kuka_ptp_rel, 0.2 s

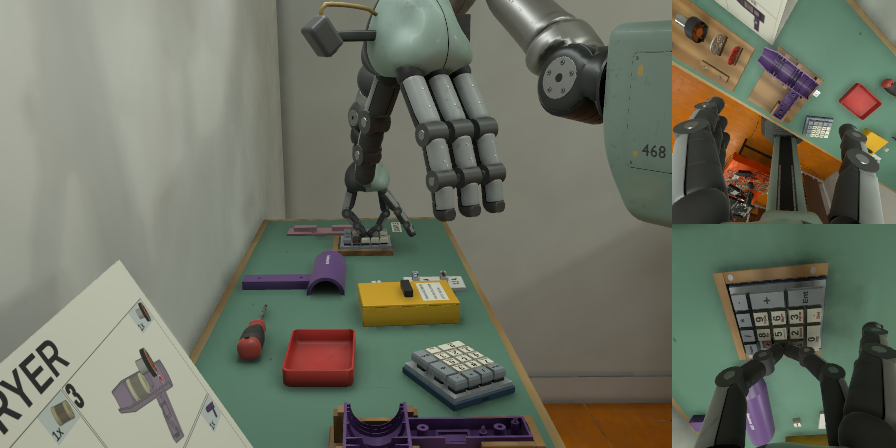R joints 13 131 -62 113 -36 21 -53, 225 -638 47, 1 0 -100, -86 50 -1, 0, tips 0 -10 144, 23 90 139, 0 7 146, -23 90 139. L joints 135 -2 -134 62 -77 60 -128, 606 67 303, 0 0 -100, 0 -100 0, 126, tips 0 76 145, 23 -74 147, 0 -74 147, -23 -74 147. Torso joints 633. Base. Camera 921 520 407, -46 -85 -25, -88 48 -2

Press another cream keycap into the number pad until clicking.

R: PTP_REL {A1 0.70, A2 2.34, A3 0.57, A4 0.92, A5 -0.65, A6 1.63, A7 0.12}
R: GRIP(0.6)
R: SET_thumb({thumb_x 0.0, thumb_y -16.7, thumb_z 4.1})
R: SET_index({index_x 0.0, index_y 6.5, index_z -5.8})
R: SET_middle({middle_x 0.0, middle_y 20.9, middle_z 7.3})
R: SET_ring({ring_x 0.0, ring_y 8.9, ring_z -6.5})
L: PTP_REL {A1 0.13, A2 0.58, A3 0.44, A4 0.62, A5 0.00, A6 -0.48, A7 0.20}
